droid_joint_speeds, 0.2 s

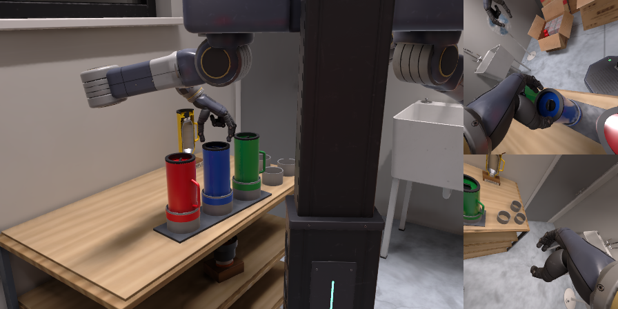R joints 53 67 -63 115 57 -91 29, 475 -184 362, 0 0 -100, 96 28 0, 43, tips 15 17 124, 24 76 125, 6 76 125, -10 40 66, -22 39 59. L joints 75 78 -91 95 111 -74 -67, 415 266 262, 0 0 -100, -14 99 0, 66, tips 15 -7 124, 24 -87 125, 7 -88 125, -10 -40 66, -22 -39 60. Torso joints 669. Base. Camera -827 140 615, 95 6 -31, 6 -100 -1

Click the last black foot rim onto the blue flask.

[0.00, 0.00, 0.00, 0.00, 0.00, 0.00, 0.00, 0.55, 0.000, 0.000, 0.000, 0.000, 0.000, 0.000, 0.000, 0.000, 0.000, 0.000, 0.000, 0.000, 0.000, 0.000, 0.000, 0.00, 0.00, 0.00, 0.00, 0.00, 0.00, 0.00, 0.30, -0.001, 0.007, 0.000, 0.000, 0.000, 0.000, 0.000, 0.000, 0.000, 0.000, 0.000, 0.000, 0.000, 0.000, 0.000, 0.000, 0.000, 0.000, 0.00]
